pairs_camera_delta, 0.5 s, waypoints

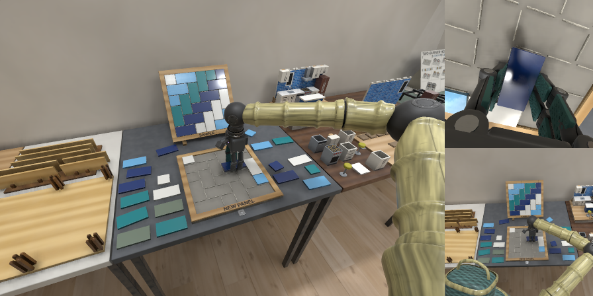R 49 61 849, 0 78 63, -31 -60 74, 47. Base. Camera 623, 0 -78 -63

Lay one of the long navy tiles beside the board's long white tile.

position x=+0 y=+7 z=+7 grip=+15 | base forward=+0 left=+0 turn_left=+0.0
